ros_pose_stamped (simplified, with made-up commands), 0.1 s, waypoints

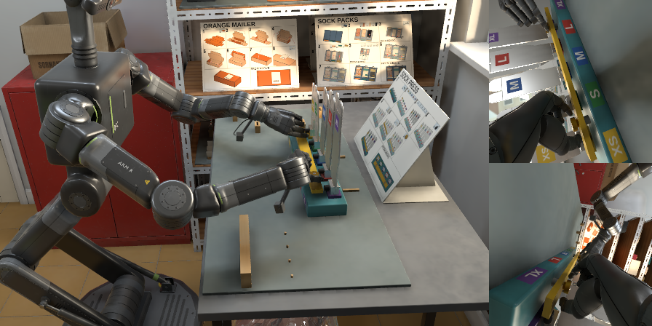R 639 -32 88, 67 54 -51, -63 78 0, 24, tips 15 19 124, 15 74 125, 6 43 74, -10 40 66, -21 39 59. L 607 249 89, 65 56 -51, -65 76 0, 25, tips 15 -19 124, 15 -75 126, 6 -44 74, -10 -40 66, -21 -39 59. Base. Camera 565 -1257 807, -9 87 -48, 100 8 -4
right_pose: {position: {x: 0.6390, y: -0.0321, z: 0.0880}, orientation: {x: -0.289, y: 0.819, z: 0.167, w: 0.468}}
right_gripper: {position: 0.0244}
right_thumb: {thumb_x: 0.0147, thumb_y: 0.0194, thumb_z: 0.1240}
right_index: {index_x: 0.0154, index_y: 0.0741, index_z: 0.1254}
right_middle: {middle_x: 0.0065, middle_y: 0.0435, middle_z: 0.0740}
right_ring: {ring_x: -0.0098, ring_y: 0.0403, ring_z: 0.0657}
right_little: {little_x: -0.0215, little_y: 0.0393, little_z: 0.0594}
left_pose: {position: {x: 0.6070, y: 0.2494, z: 0.0890}, orientation: {x: -0.303, y: 0.813, z: 0.172, w: 0.466}}
left_gripper: {position: 0.0249}
left_thumb: {thumb_x: 0.0150, thumb_y: -0.0191, thumb_z: 0.1243}
left_index: {index_x: 0.0150, index_y: -0.0746, index_z: 0.1256}
left_middle: {middle_x: 0.0062, middle_y: -0.0436, middle_z: 0.0741}
left_ring: {ring_x: -0.0098, ring_y: -0.0402, ring_z: 0.0657}
left_little: {little_x: -0.0212, little_y: -0.0387, little_z: 0.0593}
base: {forward: 0.0000, left: 0.0000, turn_left: 0.000}

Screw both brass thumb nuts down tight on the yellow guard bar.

right_pose: {position: {x: 0.6395, y: -0.0313, z: 0.0888}, orientation: {x: -0.335, y: 0.799, z: 0.197, w: 0.460}}
right_gripper: {position: 0.0245}
right_thumb: {thumb_x: 0.0147, thumb_y: 0.0187, thumb_z: 0.1240}
right_index: {index_x: 0.0156, index_y: 0.0739, index_z: 0.1251}
right_middle: {middle_x: 0.0065, middle_y: 0.0435, middle_z: 0.0742}
right_ring: {ring_x: -0.0101, ring_y: 0.0393, ring_z: 0.0648}
right_little: {little_x: -0.0215, little_y: 0.0396, little_z: 0.0594}
left_pose: {position: {x: 0.6073, y: 0.2482, z: 0.0885}, orientation: {x: -0.350, y: 0.793, z: 0.202, w: 0.456}}
left_gripper: {position: 0.0248}
left_thumb: {thumb_x: 0.0148, thumb_y: -0.0192, thumb_z: 0.1243}
left_index: {index_x: 0.0149, index_y: -0.0742, index_z: 0.1259}
left_middle: {middle_x: 0.0062, middle_y: -0.0436, middle_z: 0.0743}
left_ring: {ring_x: -0.0099, ring_y: -0.0394, ring_z: 0.0656}
left_little: {little_x: -0.0209, little_y: -0.0387, little_z: 0.0593}
base: {forward: 0.0002, left: 0.0002, turn_left: 0.000}
